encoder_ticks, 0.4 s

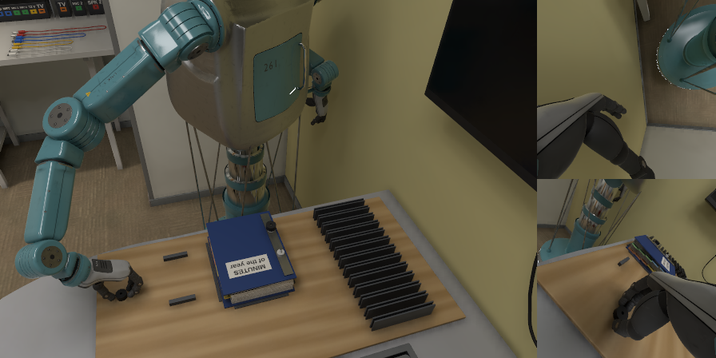R joints -34 53 28 59 107 -80 -123, 141 -588 774, 0 0 -100, 45 89 0, 25, tips 15 27 124, 24 67 125, 6 67 125. L joints -47 16 0 134 -4 -100 17, 15 318 785, -80 14 -59, -60 -29 75, 96, tips 15 12 123, 21 -106 124, 4 -106 125. Torso joints 355. Base. Camera 728 -795 1592, -47 59 -66, 77 63 2
1666,2651,2370,2717,3267,1139,648,25,15,27,124,24,67,125,6,67,125,1511,2225,2050,3575,2005,907,2246,96,15,12,123,21,-106,124,4,-106,125,355,0,0,2048

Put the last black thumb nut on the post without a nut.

1666,2651,2370,2716,3267,1139,648,5,15,30,124,24,60,125,6,60,126,1511,2225,2050,3575,2005,907,2246,96,15,12,123,21,-106,124,4,-106,125,355,0,0,2048
